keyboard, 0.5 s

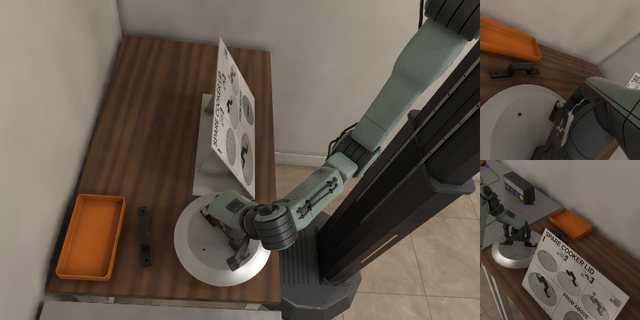R 74 874 370, 8 99 7, -67 0 75, 49, tips 17 9 149, 18 101 150, 8 54 76, -14 52 67. Base. Camera 1862, 11 83 55, 99 -13 0

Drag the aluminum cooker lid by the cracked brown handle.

> a1 f50 s1 k1 e1 j1 x15
